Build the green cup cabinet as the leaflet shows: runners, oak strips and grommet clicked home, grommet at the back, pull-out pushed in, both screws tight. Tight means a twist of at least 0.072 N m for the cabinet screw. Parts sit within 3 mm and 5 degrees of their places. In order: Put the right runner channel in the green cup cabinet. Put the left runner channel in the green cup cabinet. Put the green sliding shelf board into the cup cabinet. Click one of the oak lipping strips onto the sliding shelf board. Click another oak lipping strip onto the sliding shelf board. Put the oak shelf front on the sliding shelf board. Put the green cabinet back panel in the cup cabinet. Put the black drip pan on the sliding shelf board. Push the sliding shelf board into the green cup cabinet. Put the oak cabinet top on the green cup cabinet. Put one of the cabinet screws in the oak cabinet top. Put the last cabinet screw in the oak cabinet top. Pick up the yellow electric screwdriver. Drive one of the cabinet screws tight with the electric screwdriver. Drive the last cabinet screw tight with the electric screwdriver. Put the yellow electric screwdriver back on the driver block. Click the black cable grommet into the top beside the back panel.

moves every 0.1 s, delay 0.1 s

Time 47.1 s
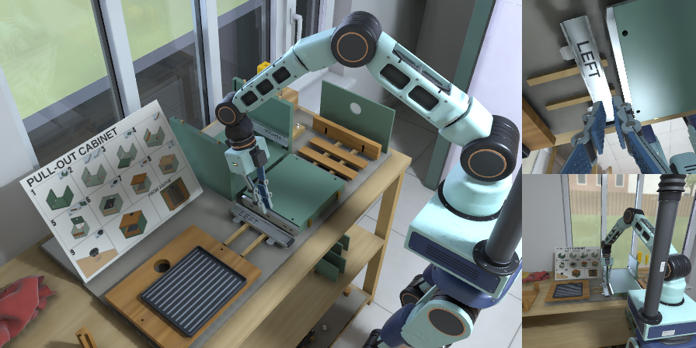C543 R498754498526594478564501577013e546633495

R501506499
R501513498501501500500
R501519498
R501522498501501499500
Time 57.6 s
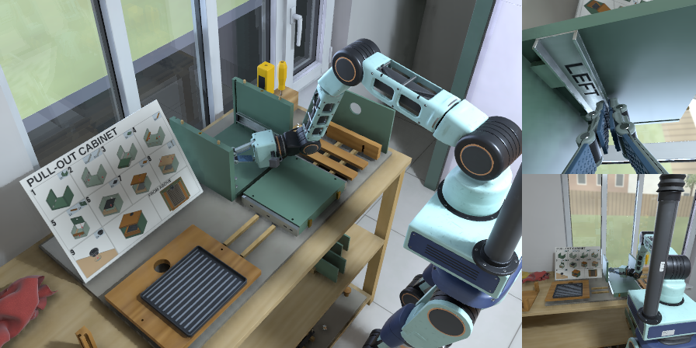C543 R463756544402513483489401487003e555666528

hold
R500496499501500501510
R500496499501500501507
R500497499
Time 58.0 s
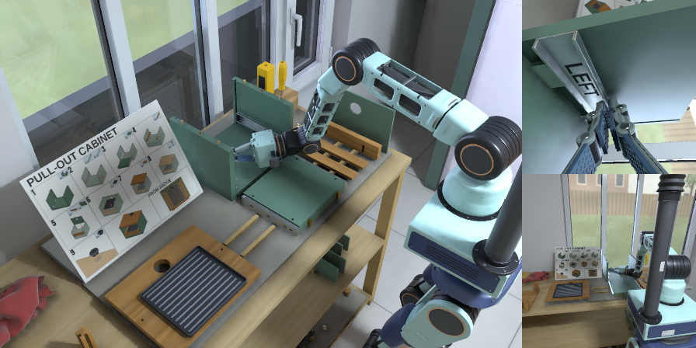C543 R463756544402513483489402487006e555666528

hold
hold
hold
R502500499500502500500
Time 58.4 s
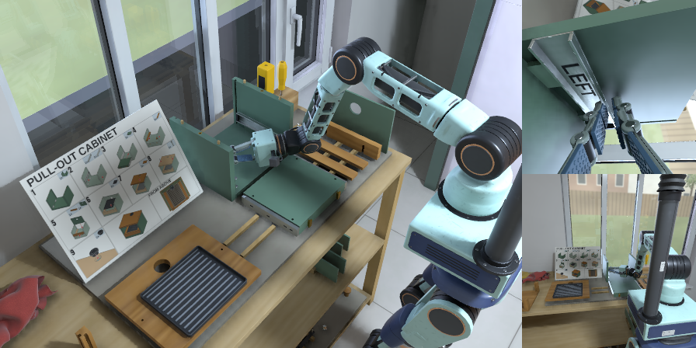C543 R463755544402513484489402486013e555665528

R506500499500504500500
R512500498500506500500
R519500495500508500500
R527497487500507500500
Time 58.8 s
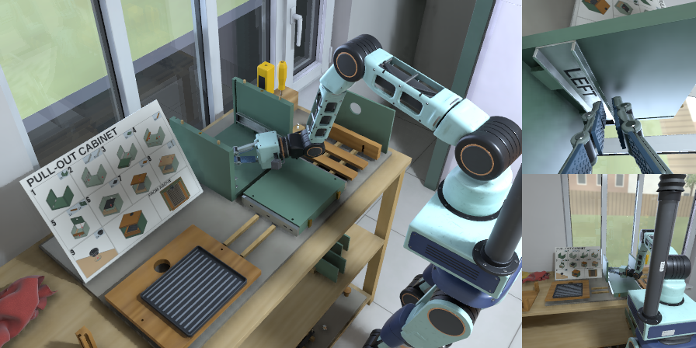C543 R466755543401513491488402487013e555663528

R530492480499506499535
R529488477497508496500
R524486478495510492500
R517488483492513486500
